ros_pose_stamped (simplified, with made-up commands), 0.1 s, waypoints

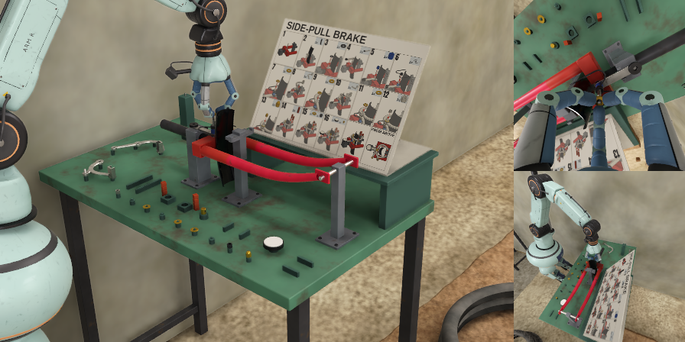R 440 -205 194, 0 -1 -100, 96 28 0, 12, tips 0 -14 132, 12 7 132, -12 7 133. Base. Camera -912 -1121 826, 78 46 -43, 50 -87 -3
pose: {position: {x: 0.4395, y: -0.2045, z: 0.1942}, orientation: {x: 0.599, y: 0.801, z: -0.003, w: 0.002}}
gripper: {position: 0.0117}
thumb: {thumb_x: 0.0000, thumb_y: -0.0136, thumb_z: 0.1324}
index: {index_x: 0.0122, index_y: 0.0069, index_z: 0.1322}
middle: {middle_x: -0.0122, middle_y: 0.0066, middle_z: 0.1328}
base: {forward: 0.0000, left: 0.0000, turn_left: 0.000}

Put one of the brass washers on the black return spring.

pose: {position: {x: 0.4395, y: -0.2047, z: 0.1788}, orientation: {x: 0.595, y: 0.804, z: 0.002, w: -0.001}}
gripper: {position: 0.0000}
thumb: {thumb_x: 0.0000, thumb_y: -0.0096, thumb_z: 0.1296}
index: {index_x: 0.0062, index_y: 0.0039, index_z: 0.1282}
middle: {middle_x: -0.0053, middle_y: 0.0036, middle_z: 0.1285}
base: {forward: -0.0003, left: 0.0000, turn_left: 0.000}
